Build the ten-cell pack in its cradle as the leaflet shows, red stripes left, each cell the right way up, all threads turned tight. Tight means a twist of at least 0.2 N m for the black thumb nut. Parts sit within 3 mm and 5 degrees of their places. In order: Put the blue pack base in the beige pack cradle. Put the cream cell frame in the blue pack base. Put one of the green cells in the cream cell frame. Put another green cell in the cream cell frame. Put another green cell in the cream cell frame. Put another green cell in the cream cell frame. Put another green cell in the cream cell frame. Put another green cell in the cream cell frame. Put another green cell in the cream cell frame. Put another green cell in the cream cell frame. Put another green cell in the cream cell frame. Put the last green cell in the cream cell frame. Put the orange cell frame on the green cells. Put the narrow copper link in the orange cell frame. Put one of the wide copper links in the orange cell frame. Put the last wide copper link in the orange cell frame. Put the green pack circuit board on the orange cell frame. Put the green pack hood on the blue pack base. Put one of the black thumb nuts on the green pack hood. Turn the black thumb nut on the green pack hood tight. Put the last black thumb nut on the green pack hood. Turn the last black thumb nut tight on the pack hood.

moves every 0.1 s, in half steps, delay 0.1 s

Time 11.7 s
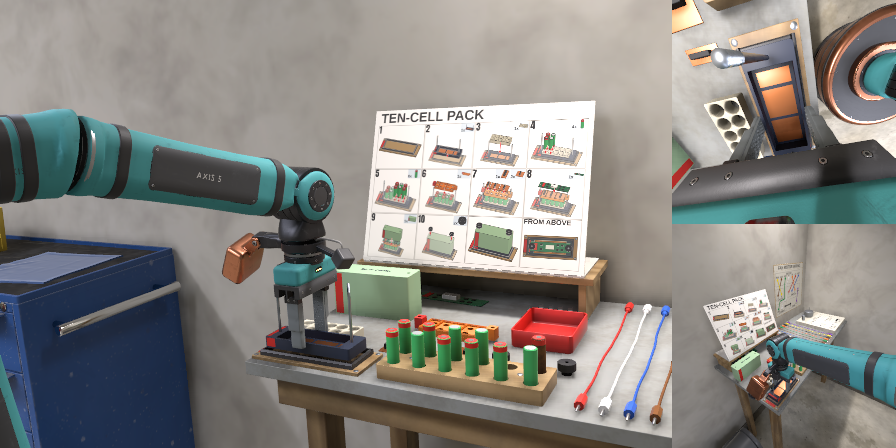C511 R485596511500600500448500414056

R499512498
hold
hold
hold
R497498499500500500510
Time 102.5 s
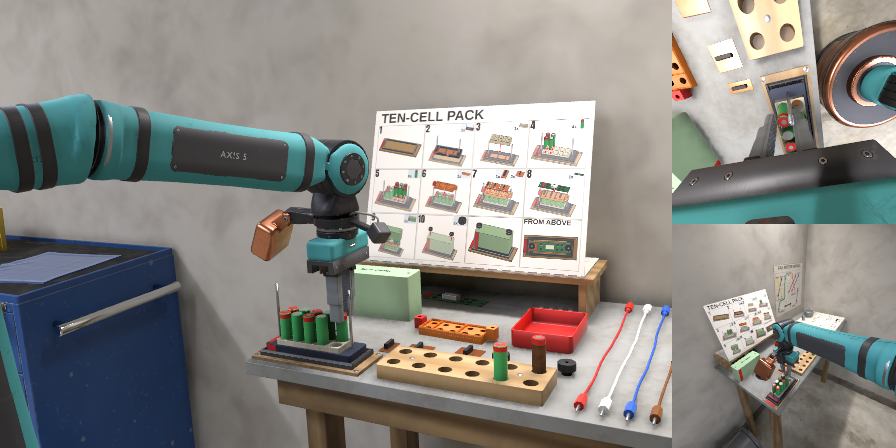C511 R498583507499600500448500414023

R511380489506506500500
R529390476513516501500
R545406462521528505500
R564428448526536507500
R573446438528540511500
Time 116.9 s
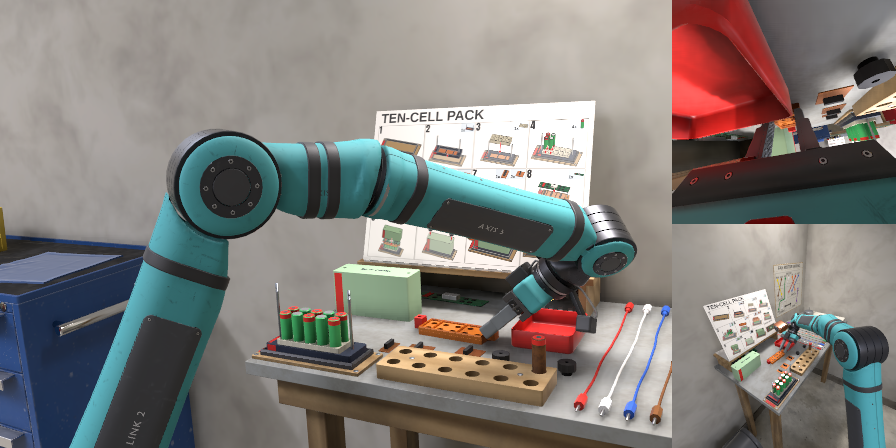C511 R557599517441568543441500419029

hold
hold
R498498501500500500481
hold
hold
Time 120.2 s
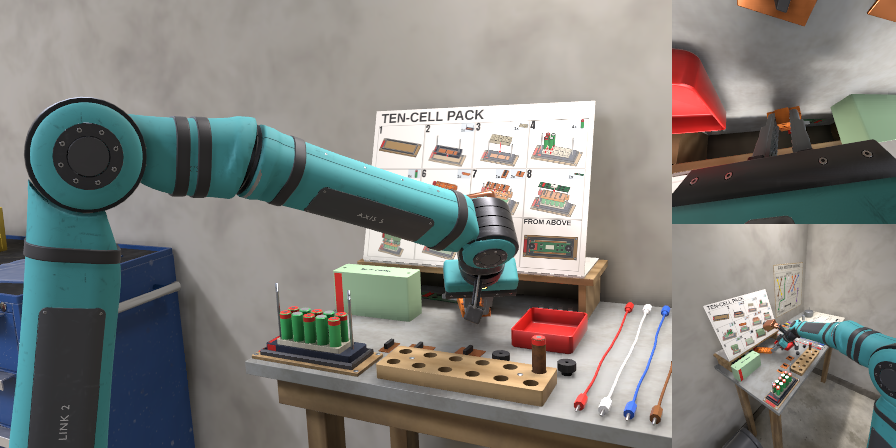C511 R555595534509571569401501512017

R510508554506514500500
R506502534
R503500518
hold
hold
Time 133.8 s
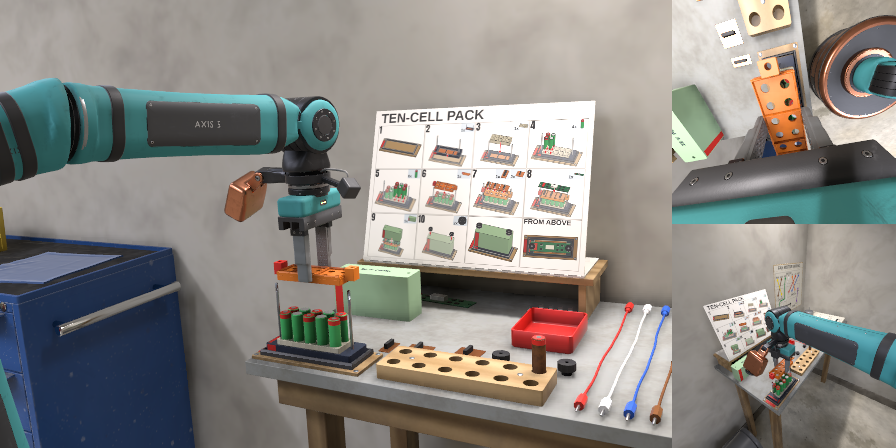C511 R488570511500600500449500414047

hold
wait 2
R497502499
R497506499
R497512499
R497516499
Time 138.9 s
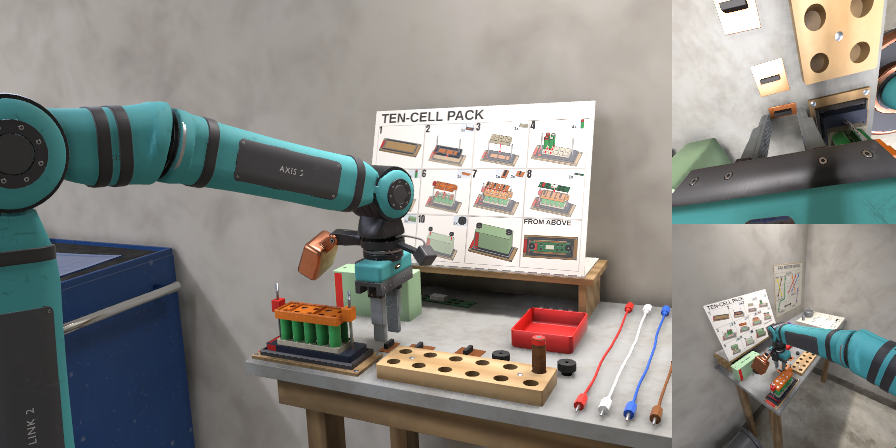C511 R516598516500600500447500415036

hold
R498502501
R498506501
R498510501
R499514498
R499516498
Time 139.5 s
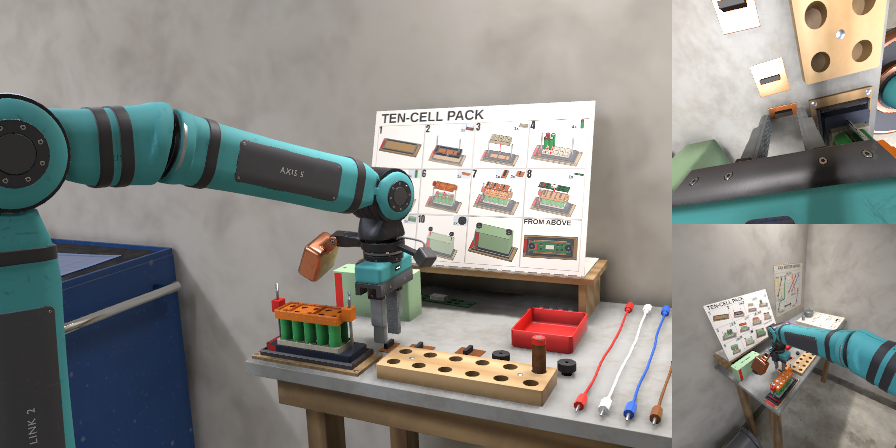C511 R516599516500600500447500415036

R499516498
R497512499
hold
hold
R499498498
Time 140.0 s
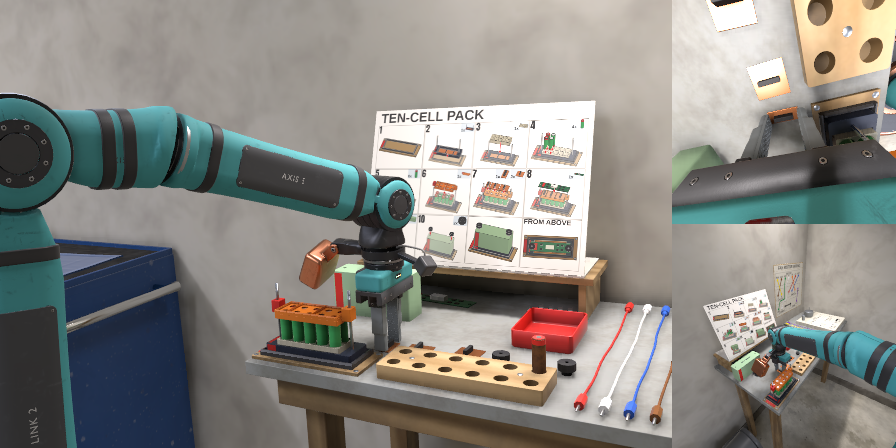C511 R516602516500600500447500415036

R499498498502500499484
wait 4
R499496498500500500493
R499496498500500500504
hold
hold
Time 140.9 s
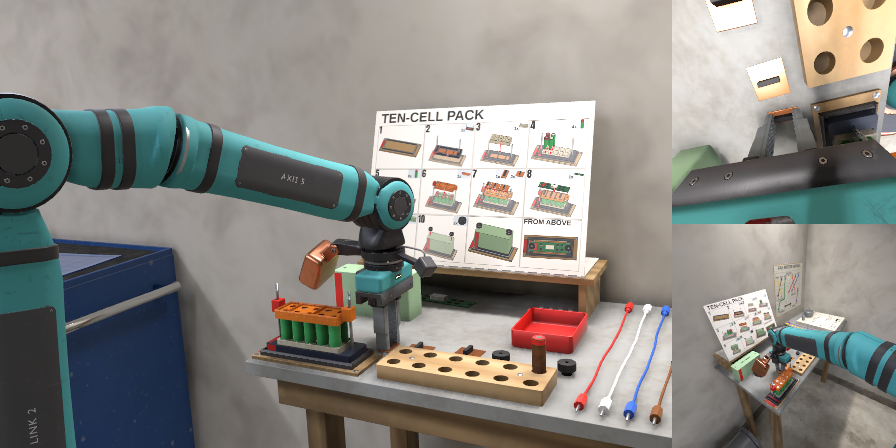C511 R516602516500600500447500415025

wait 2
R498486501
R497468499
R491438499501498502500
R482412498
R461392498500498506500
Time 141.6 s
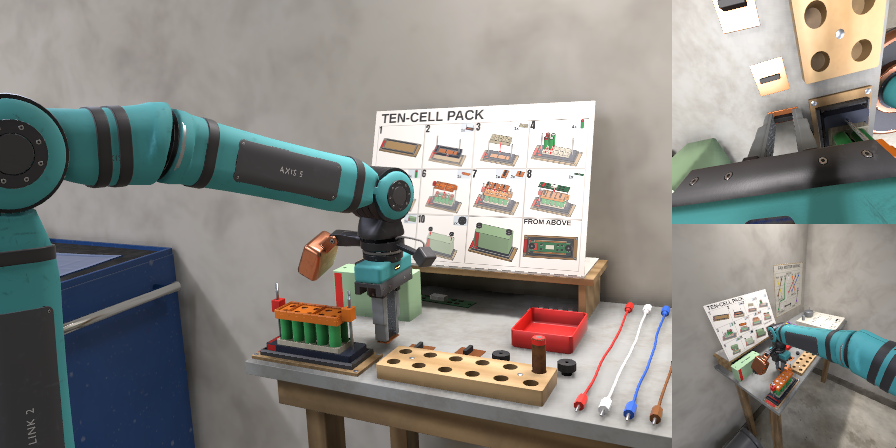C511 R515597516500600500447500415025

R437384498500500511500
R409392498501500515500
R389406499502498516500
R370428500502498516500
R363448498501498519500
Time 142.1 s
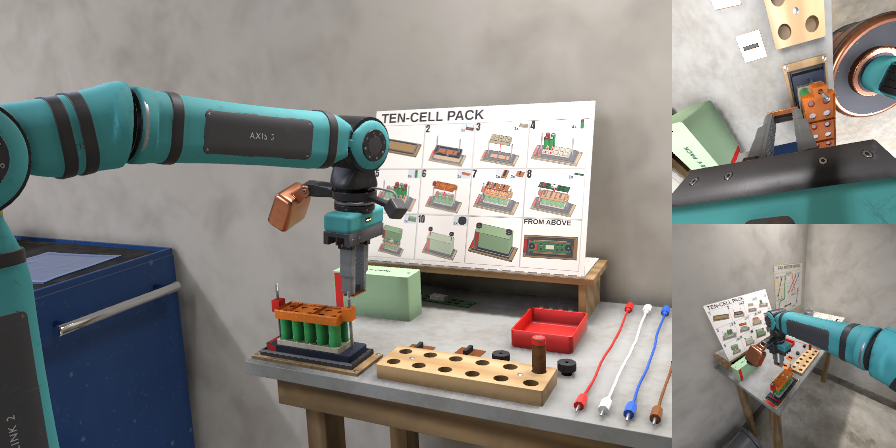C511 R501577516492600501448497415025

R367472499501498519500
R383490497501498519500
R414512498501498515500
R446530499502500510500
R474540499
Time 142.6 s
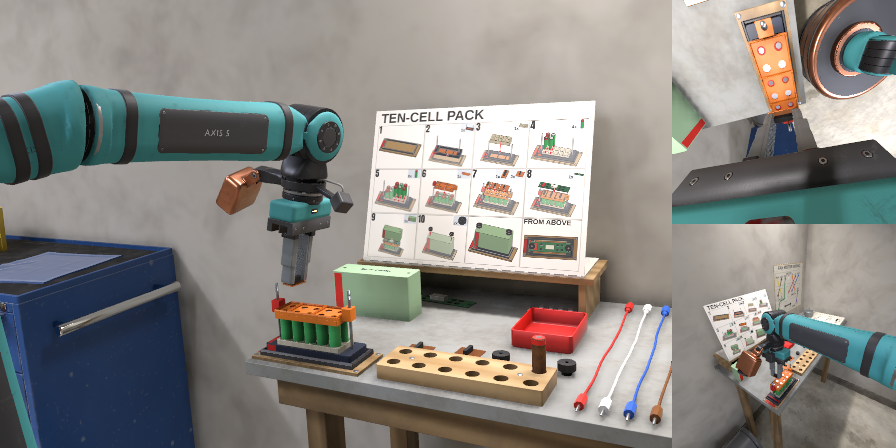C511 R478573516482598501450492414025

R489542500
R495528498
R497516499
hold
hold
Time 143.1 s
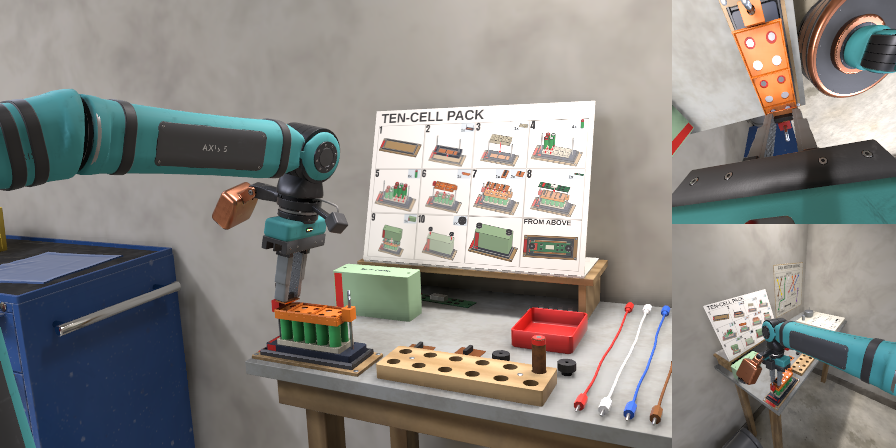C511 R476579516480598502449491414025

R499498498
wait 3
R497504499
R498510501
R498512501
R500508500
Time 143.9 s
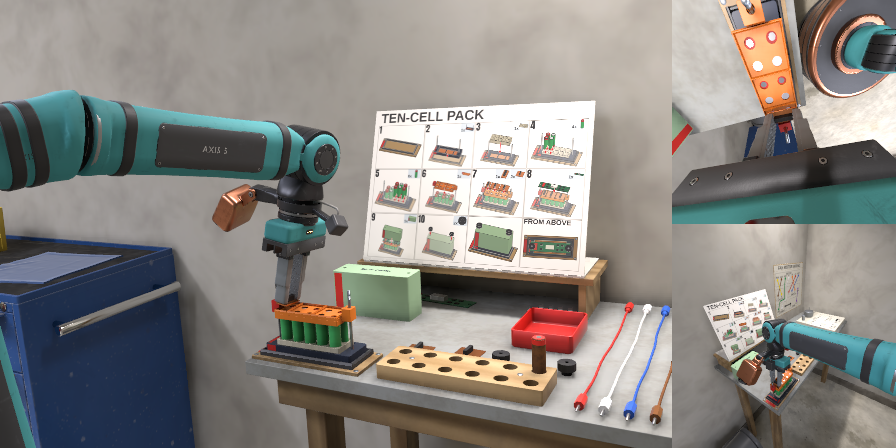C511 R476581516480598502449491414025

R504502500
R507500502
R506498500501500497500
R504498499500500494500
R499500498498500484500
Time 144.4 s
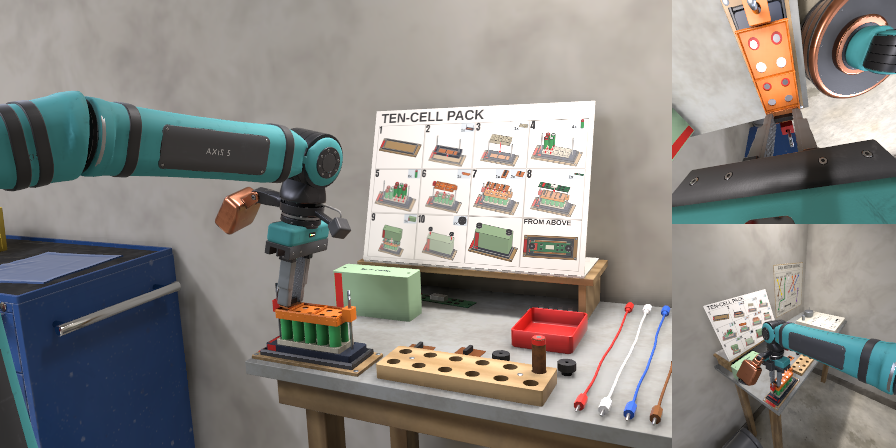C511 R477581517480598502449491414025

R497502499496500474500
R495506498497500469500
R492506497498500471500
R494502496501500480500
R497500497500500489500
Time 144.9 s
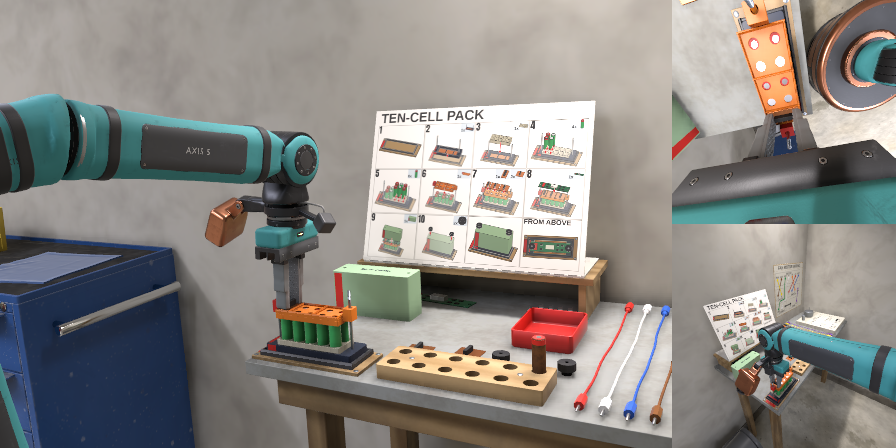C511 R477583516498600500448499414025

hold
hold
hold
R497498499500500500510
R497498499500500500507
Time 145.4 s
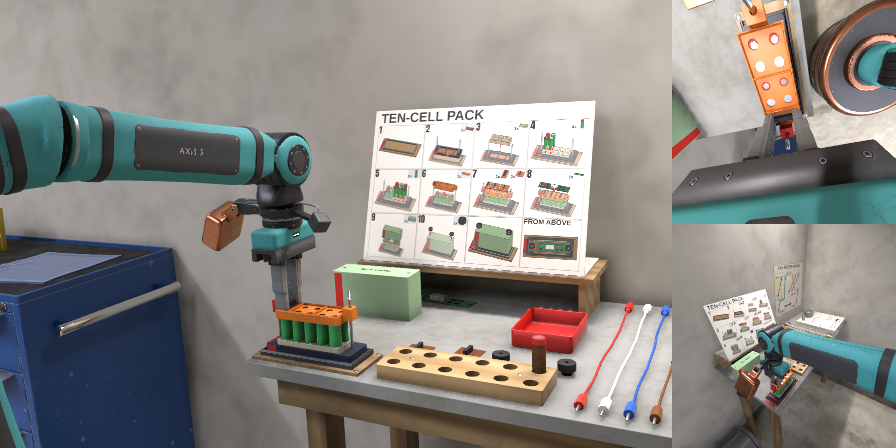C511 R477583516500600500448500414035

hold
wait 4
R499484498
R501472497
R509464496
R524464495
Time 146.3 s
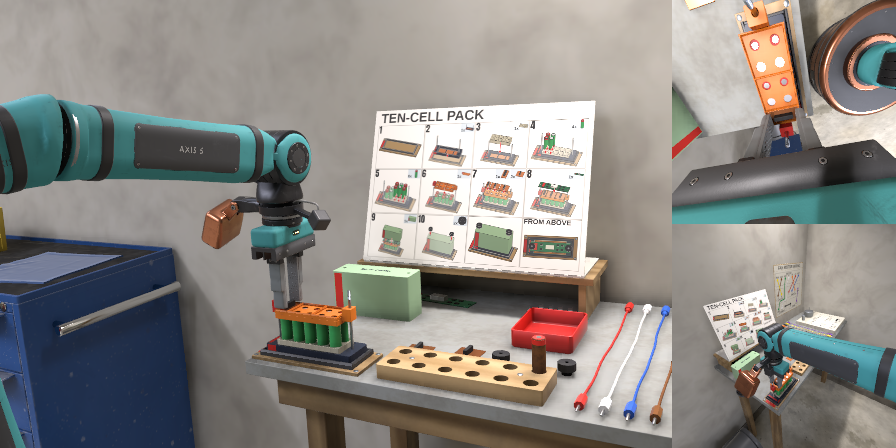C511 R477581516500600500448500414032

R557472493
R592480489500498500503
R622492484
R639502482
R646514479
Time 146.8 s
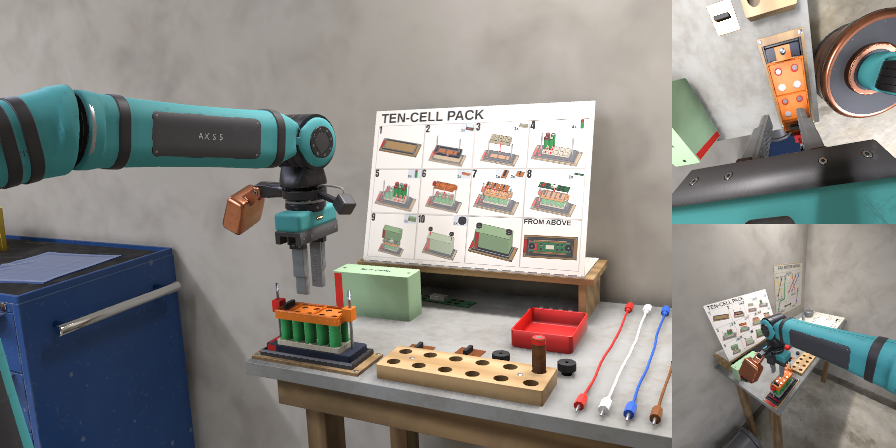C511 R489576515499600500449500414035

R649524480499498498500
R646540479
R636558481
R607578483
R573592490
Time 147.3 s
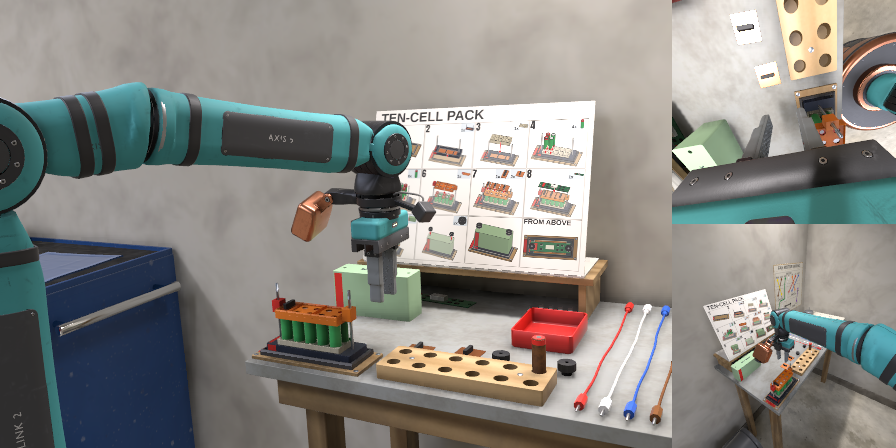C511 R520583512499600500450500413035

R538586494
R516568496
R506540498
R499520498
hold
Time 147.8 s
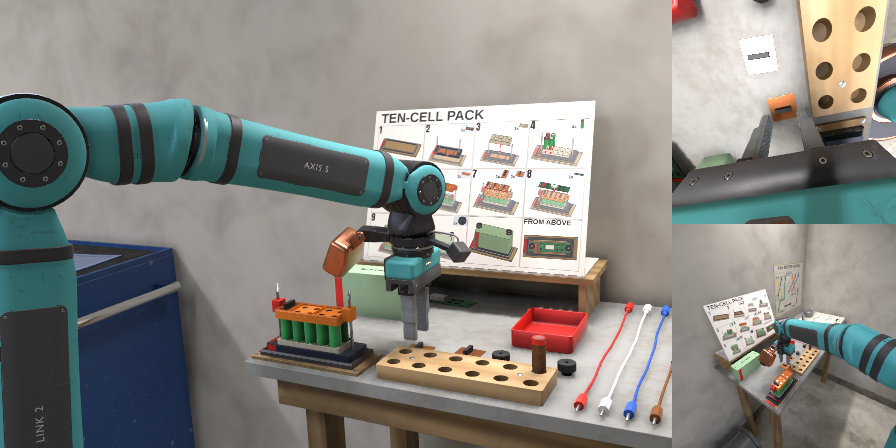C511 R527597511500600500450500413035

hold
hold
R500502500
R500506500
R500510500
R499514498
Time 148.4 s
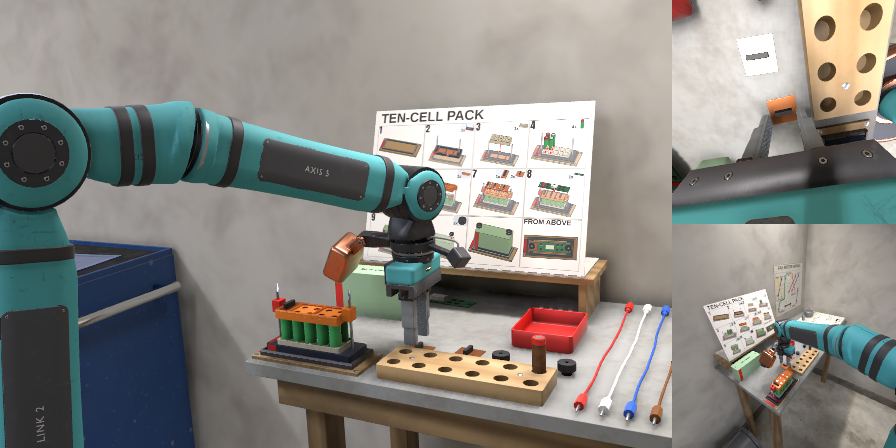C511 R527599511500600500450500413035

R499516498
R499516498
R499512498
hold
hold
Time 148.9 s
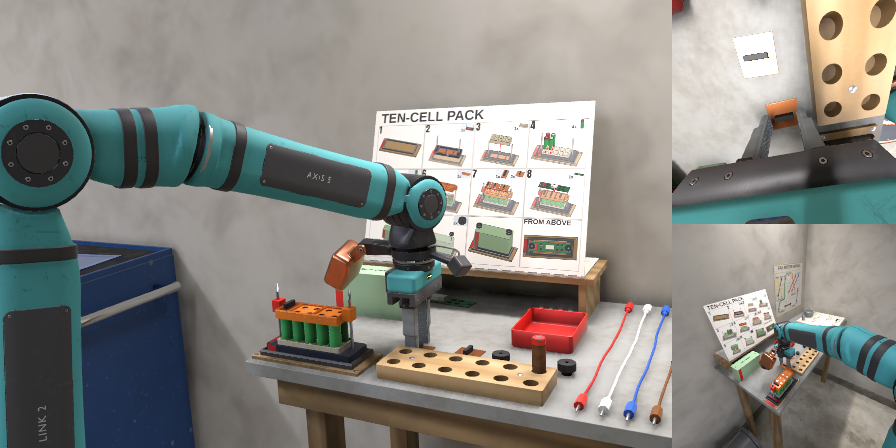C511 R527602511500600500450500413035

hold
R497498499500498500486
hold
hold
R499498498500500500493
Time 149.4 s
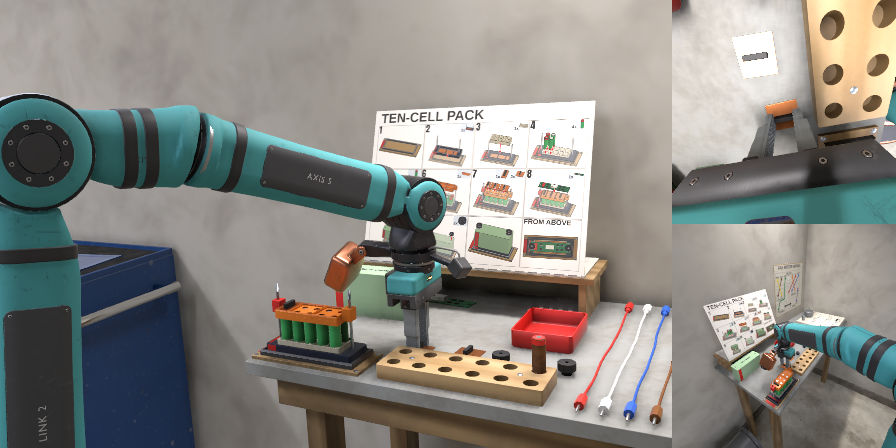C511 R527602511500600500451500413025

hold
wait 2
R498484501
R497468499
R494438500
R489412498502500499500
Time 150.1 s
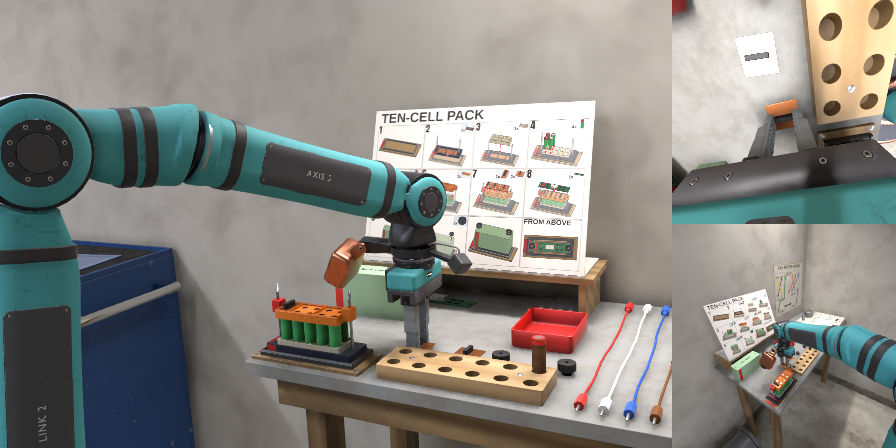C511 R527600511500600500450499413025

R475386501
R458374501504500500500
R434374501507502502500
R413382501508502503500
R392400502510502503500
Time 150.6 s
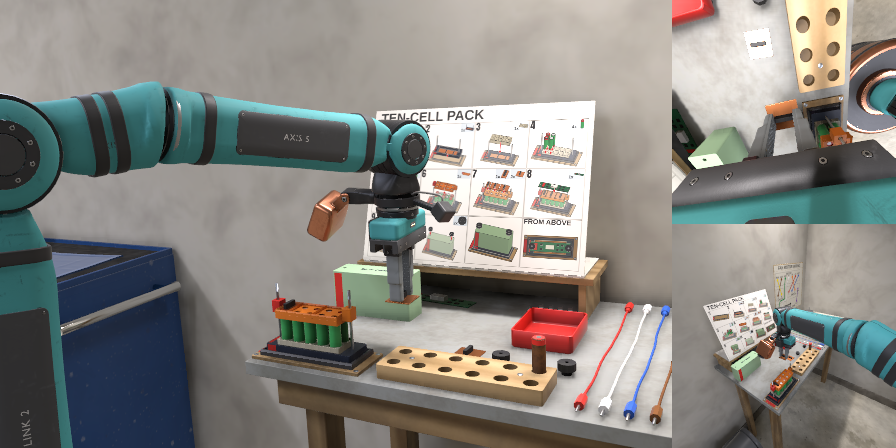C511 R520578511499600502450502413025

R375420504510502503500
R363446505510502503500
R358468504510502503500
R370498502510502505500
R392522502510502505500
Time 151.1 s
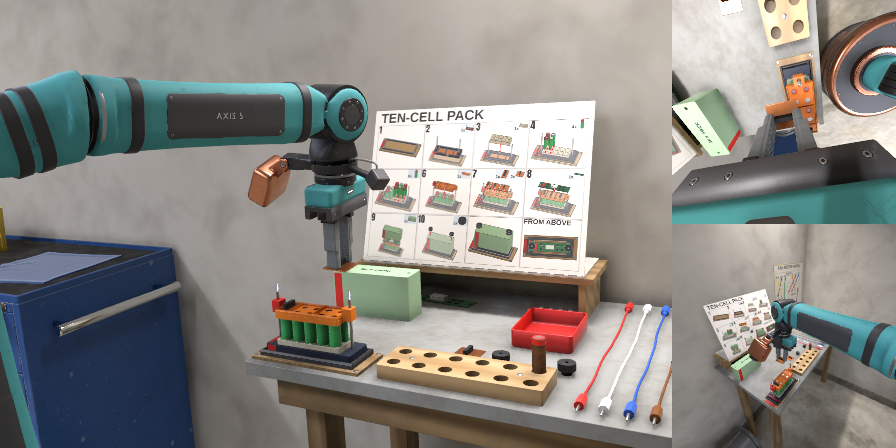C511 R493566512498600509449507414025

R428550502
R460570500
R483570500
R493558498
R497536499
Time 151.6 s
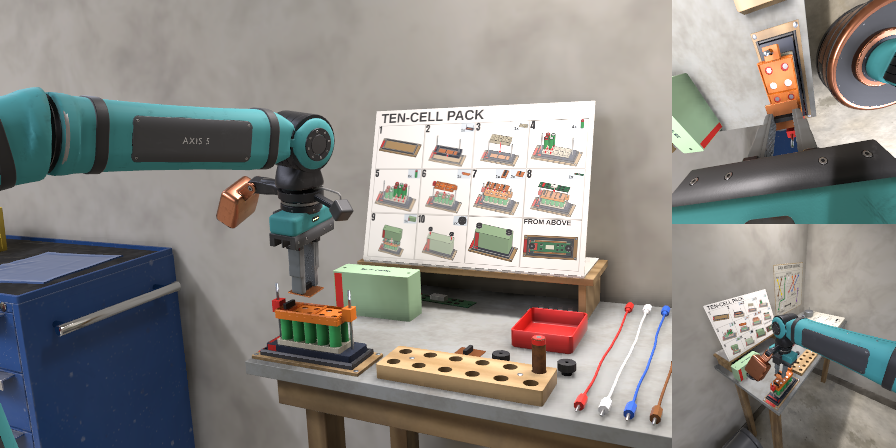C511 R484577512496599512448508415025

hold
hold
hold
hold
R499504498
R499512498
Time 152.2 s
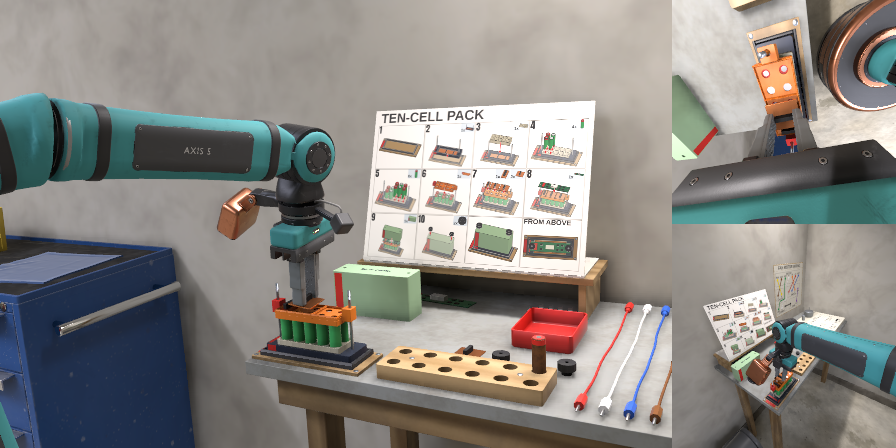C511 R484580512496599512448508415025

hold
R499508498
R500502496
R501498491
R501498491499500498500
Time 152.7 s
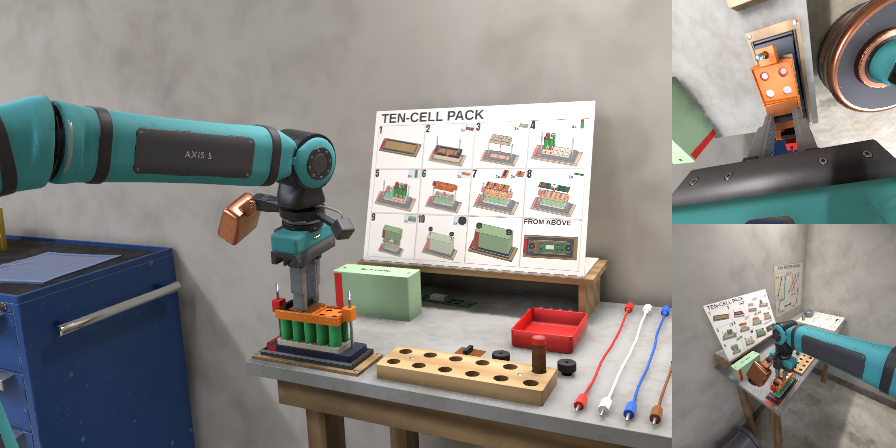C511 R484582512496599512448508415025

R500498494497500499500
R499502496490500497500
R497504499483500496500
R496506501481500494500
R497506503483500494500
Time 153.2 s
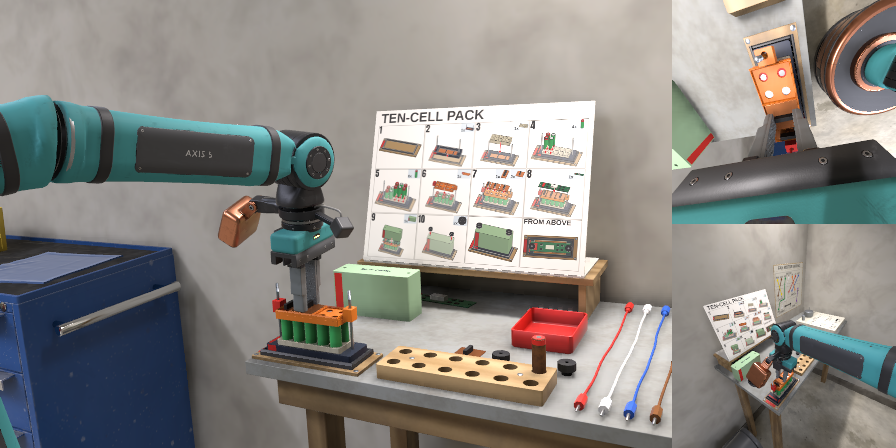C511 R484582511498600505448504415025

R497502503488500496500
hold
hold
hold
hold
R497500499500500500510
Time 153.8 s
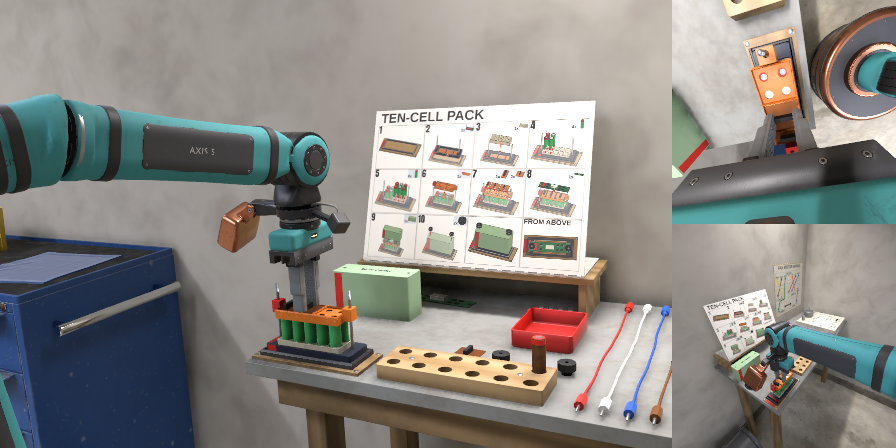C511 R484583512500600500448500415025

R497500499500500500507
hold
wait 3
R499486498
R499472498
R499458498500502500500
